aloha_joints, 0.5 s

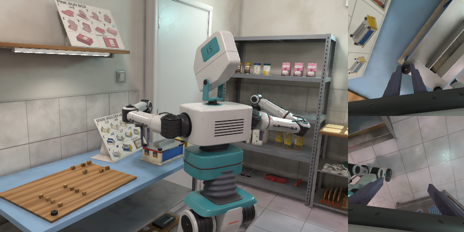R joints -58 68 84 135 99 -116 25, 220 -439 172, 0 0 -100, 0 -100 0, 128. L joints 91 19 -88 60 -90 92 -158, 587 136 110, 0 0 -100, -34 -94 0, 24. Torso joints 378. Base. Camera -1027 819 635, 86 -47 -19, -48 -88 3
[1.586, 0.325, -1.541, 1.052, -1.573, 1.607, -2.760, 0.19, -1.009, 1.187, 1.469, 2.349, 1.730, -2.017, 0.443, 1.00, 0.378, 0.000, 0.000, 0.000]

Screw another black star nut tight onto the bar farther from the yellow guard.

[1.584, 0.320, -1.542, 1.047, -1.574, 1.606, -2.948, 0.30, -1.009, 1.188, 1.468, 2.348, 1.729, -2.016, 0.442, 1.00, 0.378, 0.000, 0.000, 0.000]
